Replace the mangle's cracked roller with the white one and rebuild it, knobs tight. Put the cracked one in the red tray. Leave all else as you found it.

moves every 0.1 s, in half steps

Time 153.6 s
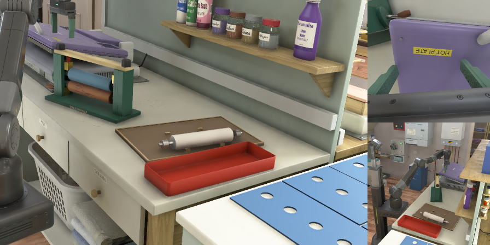C521 R392593711500600500429500570110e381556621

R501498496500500500460
R508496488500508500460
R521492473500520500460
R542484448500540500460
R559478427500558500463
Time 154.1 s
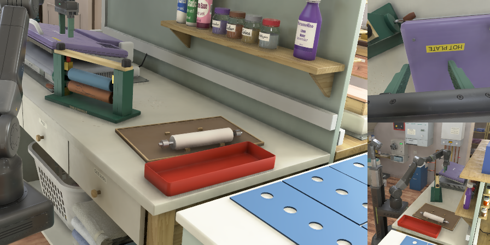C521 R399591704500600500445500584056e383550616

R572476414502570501500
R576476409500574500500
R578476408500576500500
R578476408500578500500
R579474406500578500500
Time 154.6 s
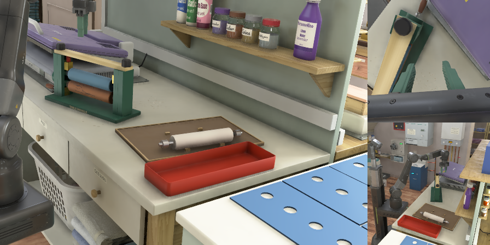C521 R419585680499600500512500599047e391535594

R579476406498578499500
R579478406498580499500
R579480406499584497500
R579482406501586498500
R578484408500588500500
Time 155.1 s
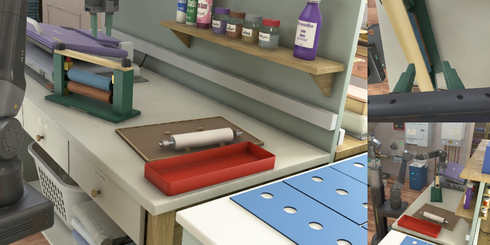C521 R440580655500600501577500563047e395528576

R581486406500592500500
R581490406498594499500
R578490409498592499500
R574492415498590499500
R556502432501570498500
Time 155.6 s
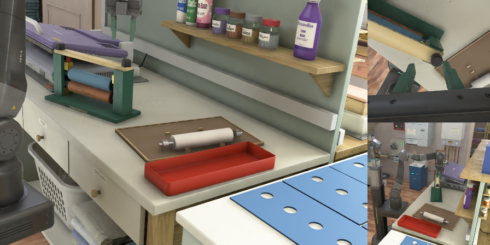C521 R461578632499600500599501485047e398525565

R532518458501542498500
R512520483498518499500
R504510495
hold
hold
hold
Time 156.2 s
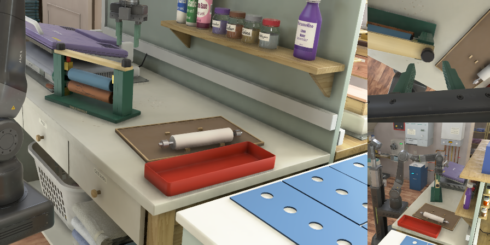C521 R464581629500600500596500472047e399525563

hold
hold
hold
R497498497
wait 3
R498516499
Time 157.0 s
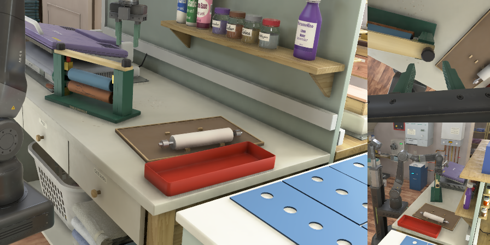C521 R464581628500600500596500472047e399525563

R498534499
R498552499
R498558499
R498552499
R498538499
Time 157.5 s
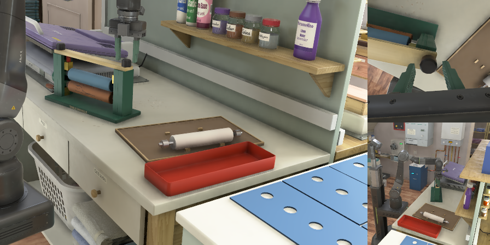C521 R464595629500600500596500472047e399525563

R498522499
R498512499
hold
hold
R499498497503500499460
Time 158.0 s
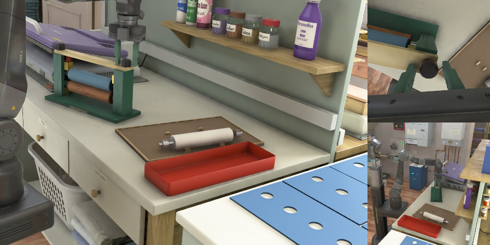C521 R463597629500600500596500472047e399525564

R499498497503500499460
R499498497500500500460
hold
R500500500500500500461
hold
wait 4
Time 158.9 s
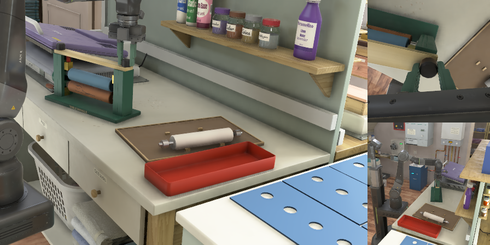C521 R463597629500600500596500472030e399525564

R498500499500456500500
R498500499500410500500
R498500499500390500500
R498500499500390500500
R498500499500390500500
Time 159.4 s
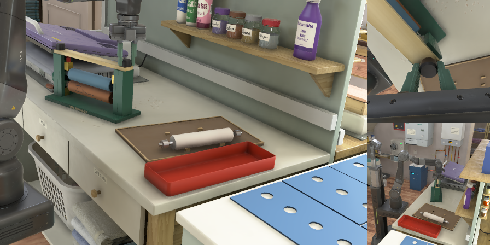C521 R464597629500600500591500543030e399525564

R498500499500390500500
R496500499500390500500
R496500499500390500500
R497500497500388500500
R497500497500388500500
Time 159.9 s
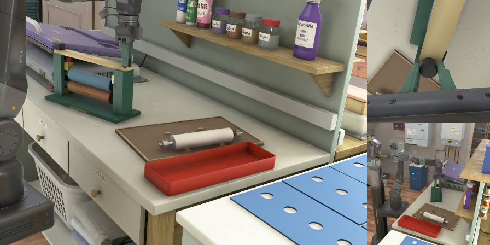C521 R464597629500600500512500599030e399525564

R497500497500390500500
R497500497500390500500
R497500497500390500500
R497498497500390500500
R497498495500390500500
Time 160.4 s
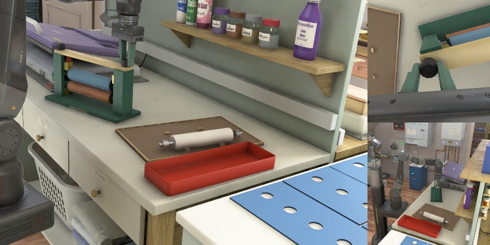C521 R464597629500600500422500563030e399525564

R497498495500388500500
R497498495500388500500
R497498495500390500500
R497498495500390500500
R498498493500390500500
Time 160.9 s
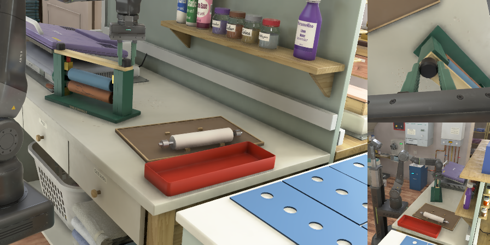C521 R463597629500600500403500476030e399525564

R500498494500390500500
R500498494500390500500
R499498496500390500500
R499498496500396500510
R501498496500434500509
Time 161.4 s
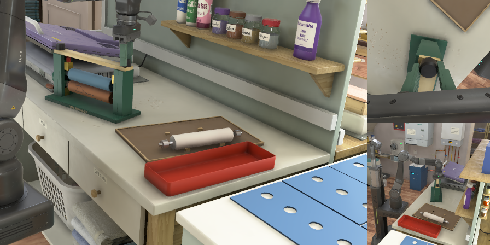C521 R463597629500600500477500403030e399525564

R501498496500476500500
hold
hold
hold
R499500497500500500500
hold
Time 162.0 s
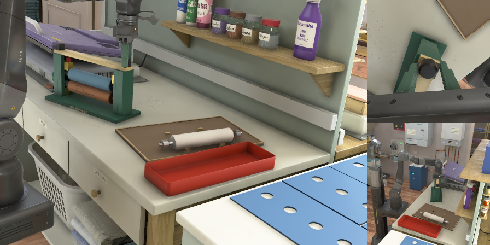C521 R463597629500600500488500401039e399525564

hold
hold
R498498499500546500500
R498498499500594500500
R498500499500612500500
R501500498500612500500
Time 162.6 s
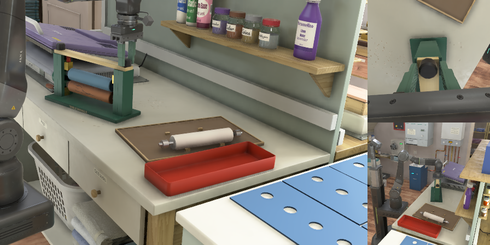C521 R463597629500600500439500421039e399525564

R501500498500614500500
R499498497500614500500
R498498499500614500500
R498498499500614500500
R498500499500614500500
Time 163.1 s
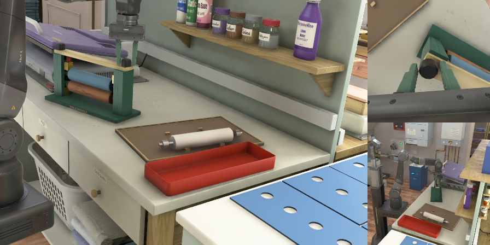C521 R463597629500600500401500514039e399525564

R499500497500614500500
R501498498500614500500
R501498498500614500500
R498500499500612500500
R498500499500612500500
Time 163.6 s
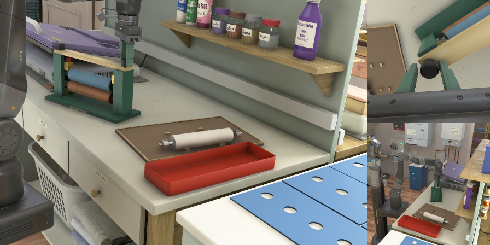C521 R463597629500600500462500592039e399525564

R499498497500614500500
R499498497501614498500
R499498497501614498500
R498500499502614501500
R500500500502614501500
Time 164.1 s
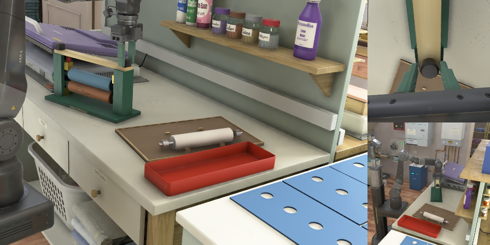C521 R463597629500600500561500579039e399525563

R501498498500614500500
R499498497500614500500
R499500497500606500500
R498500499500566500500
R500498500500524500500
